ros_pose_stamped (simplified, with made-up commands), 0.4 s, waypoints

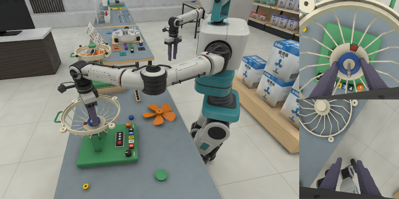R 353 -285 211, 0 0 -100, -55 -83 0, 38. L 542 484 193, 0 0 -100, 76 -64 0, 57. Base. Camera 72 980 756, 28 -76 -59, -94 -33 -2
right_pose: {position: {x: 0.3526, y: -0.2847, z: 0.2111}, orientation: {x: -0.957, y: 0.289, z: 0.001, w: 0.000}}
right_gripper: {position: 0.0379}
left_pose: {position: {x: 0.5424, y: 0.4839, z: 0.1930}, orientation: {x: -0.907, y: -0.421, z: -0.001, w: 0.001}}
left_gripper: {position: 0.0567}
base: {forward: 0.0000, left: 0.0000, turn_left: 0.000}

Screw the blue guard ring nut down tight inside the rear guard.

right_pose: {position: {x: 0.3527, y: -0.2846, z: 0.2112}, orientation: {x: -0.957, y: 0.289, z: 0.001, w: 0.000}}
left_pose: {position: {x: 0.5432, y: 0.4838, z: 0.1928}, orientation: {x: -0.999, y: 0.038, z: -0.001, w: 0.000}}
left_gripper: {position: 0.0468}
